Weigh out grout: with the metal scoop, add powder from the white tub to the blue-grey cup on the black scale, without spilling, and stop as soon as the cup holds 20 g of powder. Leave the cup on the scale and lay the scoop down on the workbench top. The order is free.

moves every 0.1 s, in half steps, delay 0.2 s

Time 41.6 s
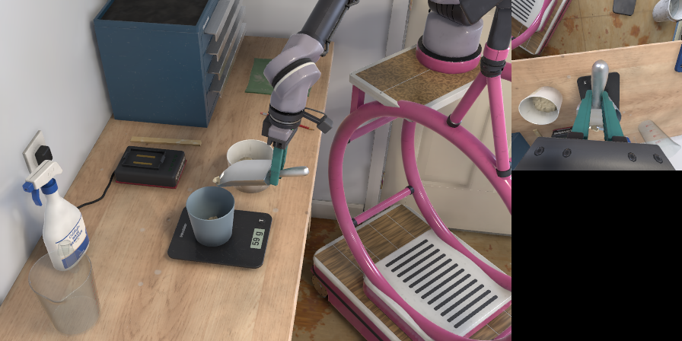C542 R504719483488599489466486407016e561637570

R477474470475524481500
R477472481476526483500
R478474482476526483500
R477474487478526482500
R475474489477524481500
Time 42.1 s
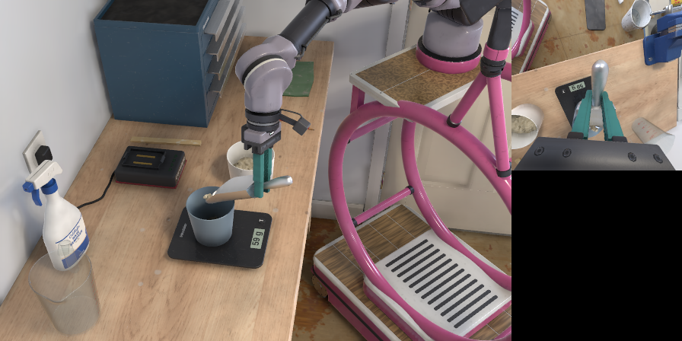C542 R497713473498595469445473421016e555645571

R474474494477524481500
R474476496477524481500
R475476497478524482500
R472476502475524481500
R473476506475522479500
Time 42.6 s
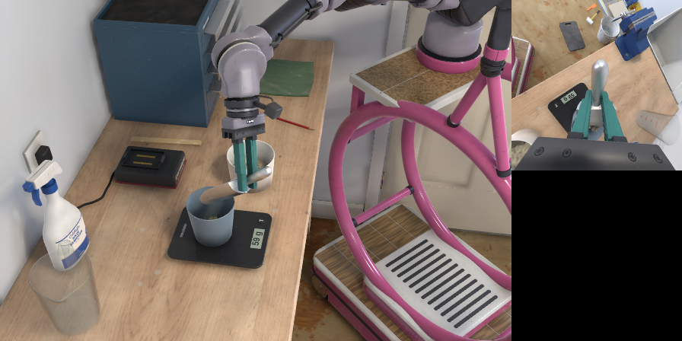C542 R490707471506586450424471441016e549648578

R472476511475522479500
R472478514475520479500e465508555
R472478521474518477500
R470482523474516477500
R474482522474516477500
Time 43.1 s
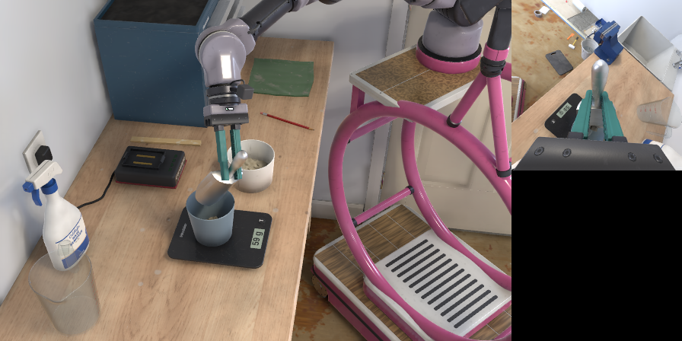C542 R482701473509571430410476464016e541649591

R473486527474516477500
R474488529472516476500
R474490530472514476500
R475492532472510476500
R475494534472506476500
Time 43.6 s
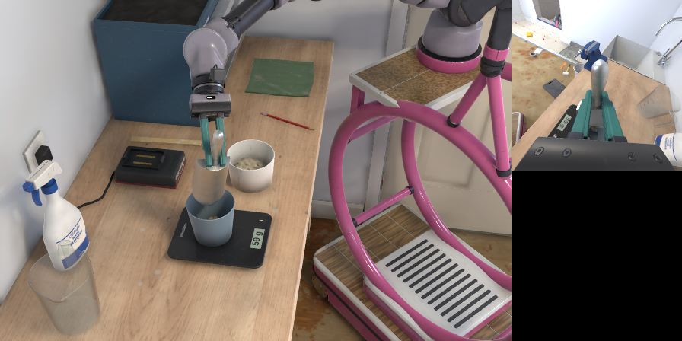C542 R474698480511550414402491483016e533655607

R473496537470506476500
R476498538470504474500
R478502538470502474500
R477506536470500476500
R477508536470500476500
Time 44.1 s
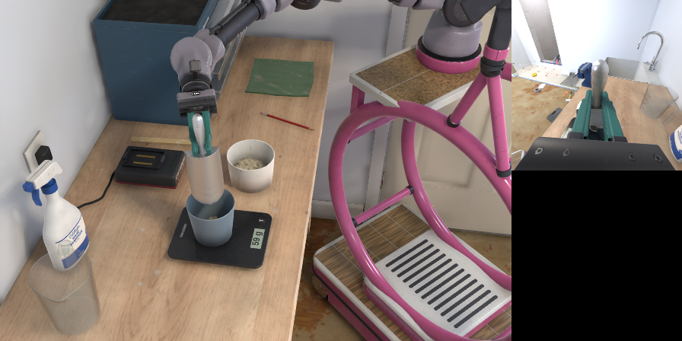C542 R467698490514523404401510488016e526670619

R477510536470500474500
R479514533470500474500
R483518533470500476500
R484518530470500476500
R487516525475500481500
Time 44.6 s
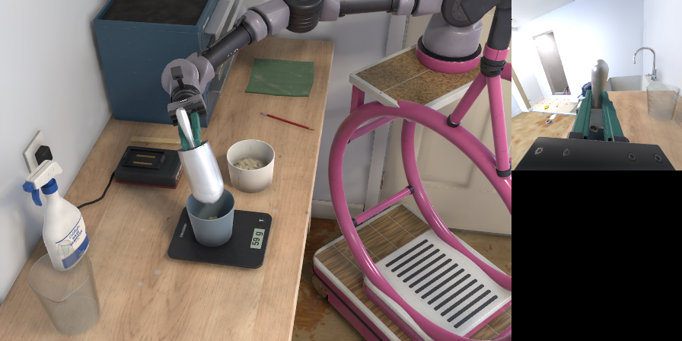C542 R460701499515493401406529483016e525690622

R491512516482500486500
R498504509
hold
R502494500498500500500
hold
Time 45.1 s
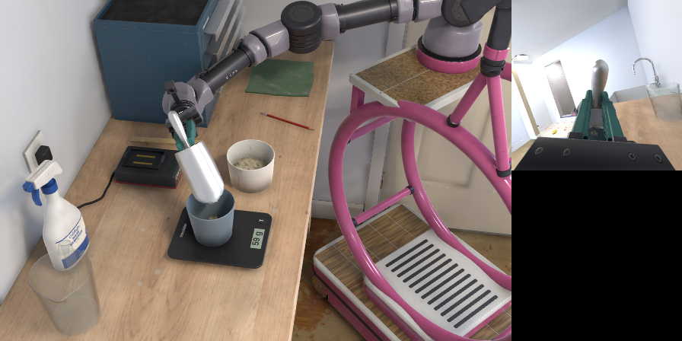C542 R457705504513475404410537478016e526699620

hold
hold
hold
hold
R509490494505500505500
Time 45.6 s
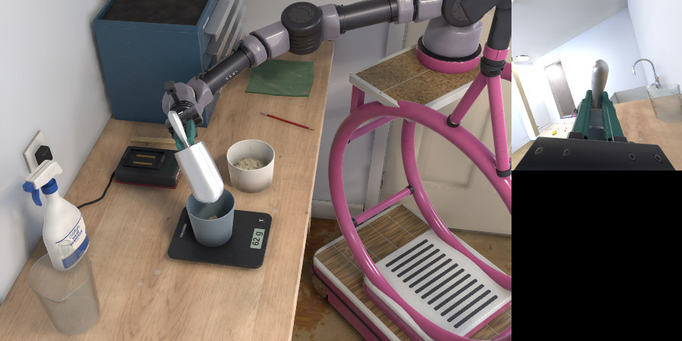C542 R457705504513475404410537478016e526699620

R513482487513500511500e496472511
R518470478520500518500e494450512
R522468470528500522500e495432507
R525466468530500524500
R525468468530500526500
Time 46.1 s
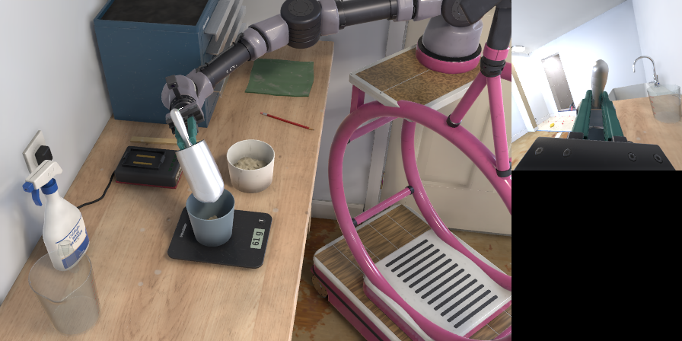C542 R459701500515486402407531481016e525690622

R527472465530500526500
R529476465530500526500
R529480467528500524500
R530482469528498524500
R529484475529496526500
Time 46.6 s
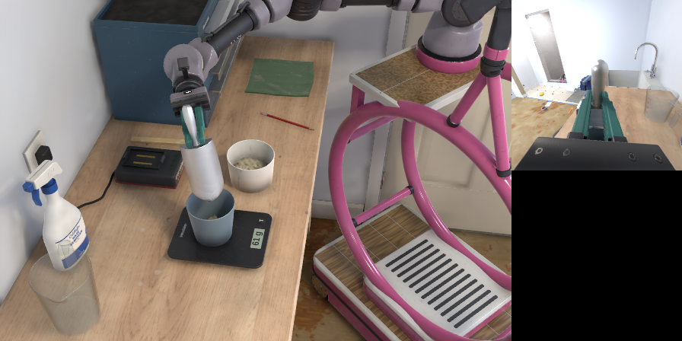C542 R466695491515517403402513487016e527668619

R531488483529494526500
R528494498529492526500
R529498510528490524500
R530500526526486525500
R531504538526482523500
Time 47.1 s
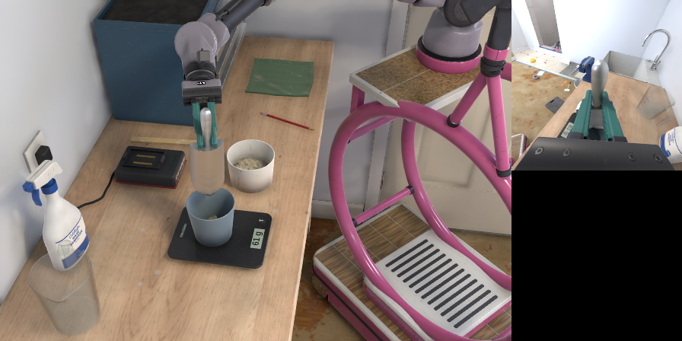C542 R472693487512544411402493483016e532650613

R529508549526480523500
R529510555526478523500
R529512563525478521500
R529514567523478519500e516460525
R529516573523476521500e517460529
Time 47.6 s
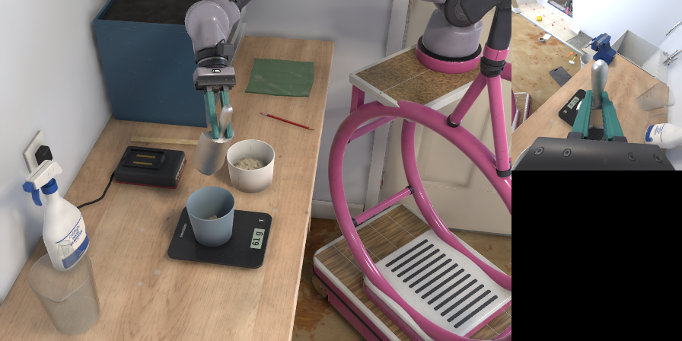C542 R480695499514566426409479464016e538637616

R527518576523476521500e520458526
R528518578525476519500e524456523
R529520582525476519500e524456525
R527522584525476521500
R525524585523476521500
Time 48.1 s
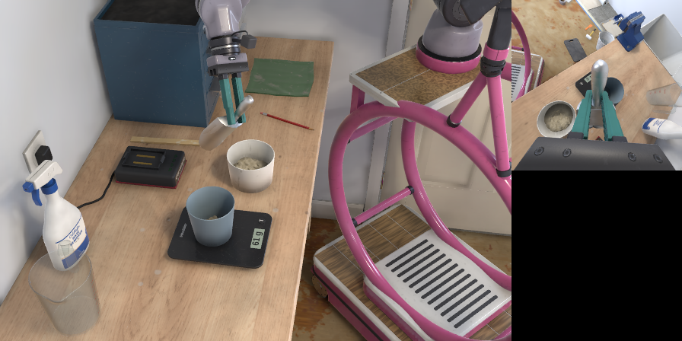C542 R486701518514582445424474441016e543626624

R525524585523476519500
R524526589525476519500
R522528589525476519500
R522530589523476521500
R522536587523476521500
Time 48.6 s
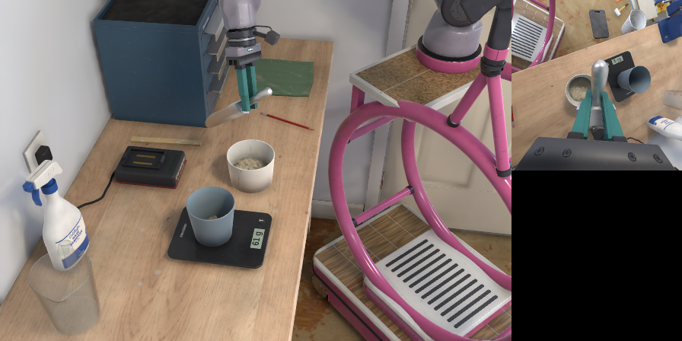C542 R492708541507594467444476421016e551614630

R519540586525476521500e527470512
R516548578525476519500
R516558570523478519500
R515572558523478519500
R514582546523478519500
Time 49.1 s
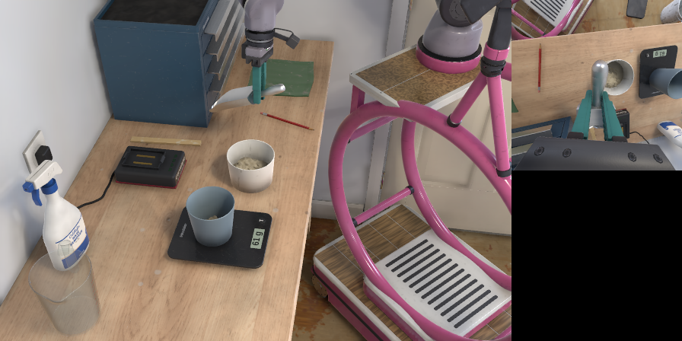C542 R497720564494599487467486407016e558607633

R512592536523478519500
R511594528521478520500
R508592525521480520500
R507584523518482518500e491528424
R506566517515486513500
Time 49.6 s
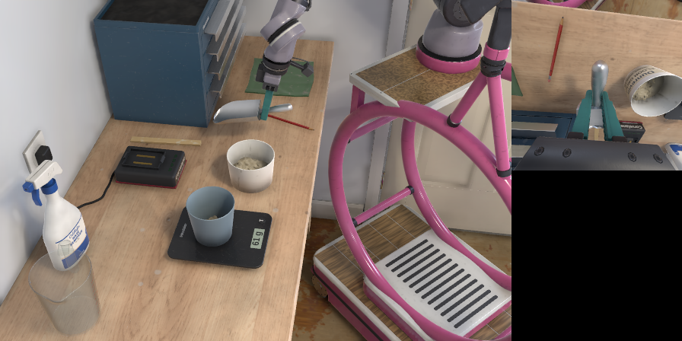C542 R500743575478597504488501401016e557610618

R503544512510490508500
R502534508508492506500
R502532508506494507500
R503526505506496507500
R503518503505496505500
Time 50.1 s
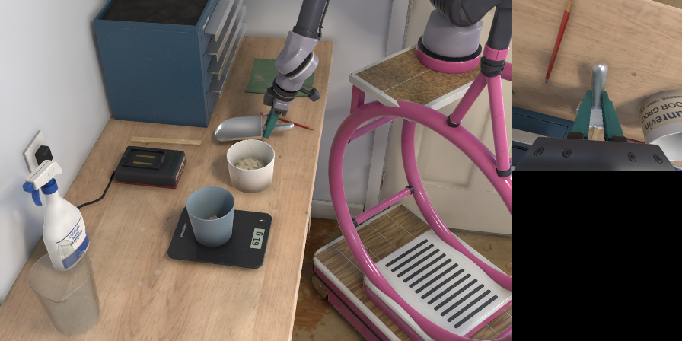C542 R500759579468594511498511401016e555616606

R502506502
hold
hold
hold
hold
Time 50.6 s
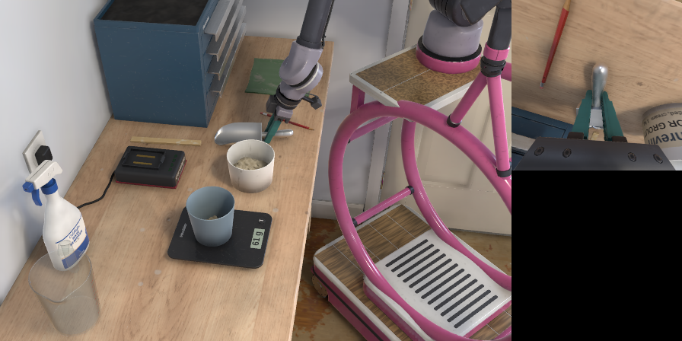C542 R501762579466593513500514401016e555617603

hold
R498500500
hold
R500500502
hold
hold
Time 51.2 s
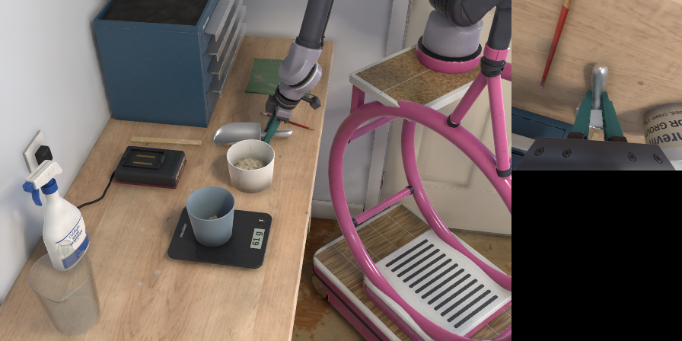C542 R500762580466593513500514401016e555617603

R502498500500500500520
hold
hold
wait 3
R502496500
R506478499
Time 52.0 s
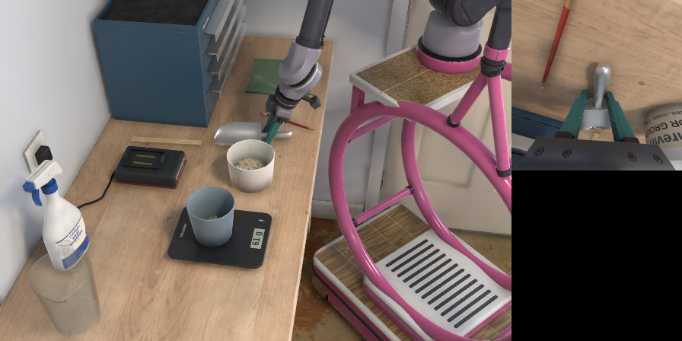C542 R500762580466593513500514401036e555617603

R507456496498500500504
R511426493496500499500
R511408495493500497508
R511398495493500497500
R509400496493500495516
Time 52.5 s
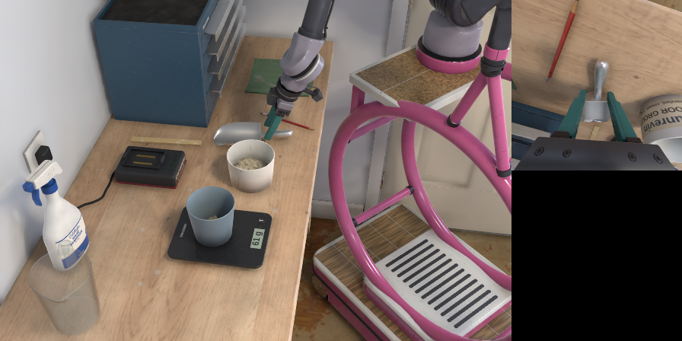C542 R502751579466593511500512401048e562608610

R505416497493498497500
R504440499495498497500
R503468497498500498500
hold
hold
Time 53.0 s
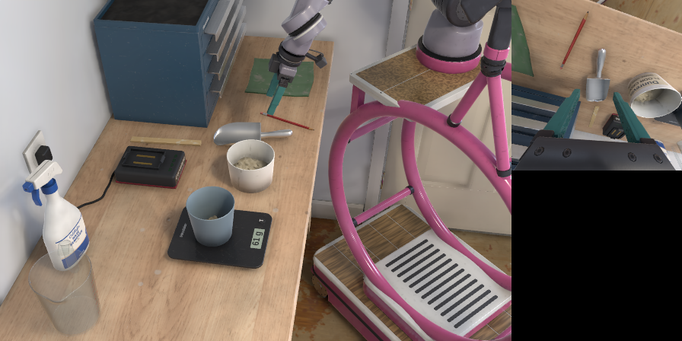C542 R503730578468595506501506400064e570598621

hold
hold
hold
hold
hold
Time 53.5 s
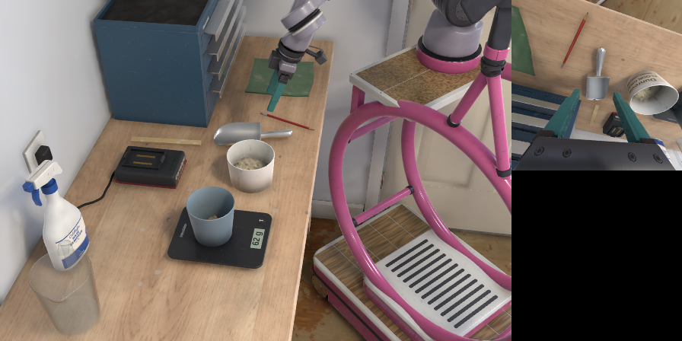C542 R503730578468595506501506400064e570598621

hold
hold
hold
hold
hold
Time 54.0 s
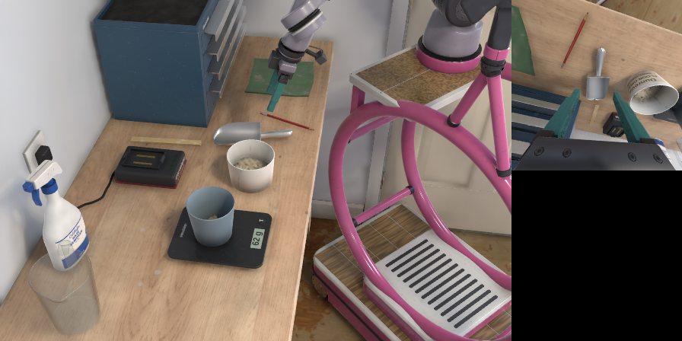C542 R503730578468595506501506400064e570598621

done
